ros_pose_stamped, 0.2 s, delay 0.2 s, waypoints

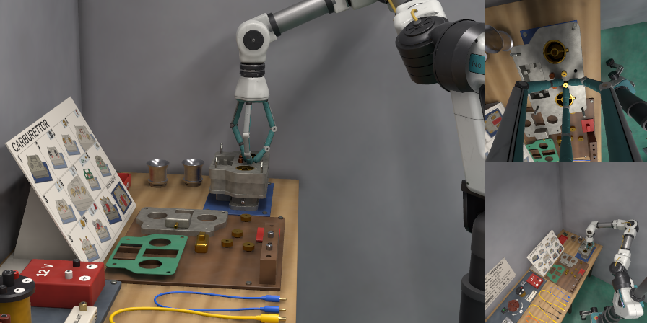R 158 -652 103, 0 1 -100, -29 96 1, 11, tips 0 -13 198, 10 6 199, -10 5 199. Base. Camera 1109 966 644, -48 -83 -28, -87 49 2
pose: {position: {x: 0.1583, y: -0.6519, z: 0.1034}, orientation: {x: 0.148, y: -0.989, z: -0.007, w: 0.001}}
gripper: {position: 0.0112}
thumb: {thumb_x: 0.0000, thumb_y: -0.0131, thumb_z: 0.1983}
index: {index_x: 0.0097, index_y: 0.0058, index_z: 0.1989}
middle: {middle_x: -0.0101, middle_y: 0.0055, middle_z: 0.1990}
base: {forward: 0.0000, left: 0.0000, turn_left: 0.000}

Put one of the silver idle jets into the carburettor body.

pose: {position: {x: 0.1667, y: -0.6327, z: 0.1271}, orientation: {x: 0.148, y: -0.989, z: -0.007, w: 0.001}}
gripper: {position: 0.0126}
thumb: {thumb_x: 0.0000, thumb_y: -0.0132, thumb_z: 0.1983}
index: {index_x: 0.0108, index_y: 0.0068, index_z: 0.1989}
middle: {middle_x: -0.0121, middle_y: 0.0065, middle_z: 0.1990}
base: {forward: 0.0001, left: -0.0005, turn_left: 0.001}
